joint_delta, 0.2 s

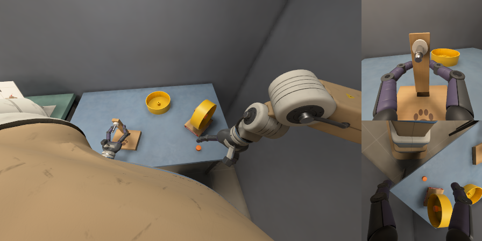R joints 85 5 -86 109 -83 -4 107, 272 -14 268, -6 20 -98, 7 98 20, 126, tips 0 -74 146, 0 74 147. L joints -40 1 21 82 9 43 110, 217 492 132, 92 39 -1, 39 -92 0, 29, tips 0 22 145, 0 -24 146. Torso joints 665. Base. Camera 75 34 721, 48 25 -84, 46 -89 0

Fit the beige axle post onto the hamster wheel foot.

Ri500500500 L514501500472500515498485t500474489i500540479 B500500500
